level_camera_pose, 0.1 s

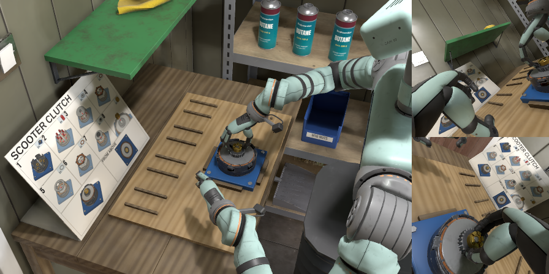R 88 945 977, 2 100 1, -100 2 -4, 32, tips 13 17 104, 20 61 105, 6 61 105. L 0 927 794, -15 76 63, 55 60 -59, 33, tips 13 -8 92, 13 -70 92, 6 -37 62. Base. Camera 1043, 0 68 73, 100 0 0
R522736494502600501400502496032t500500500i500500500m500500500 L500732448485576563555560441033t500500500i500500500m500500500 B500500500

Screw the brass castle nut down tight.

R522736494501600500413501450032m500501500 Lt500501500
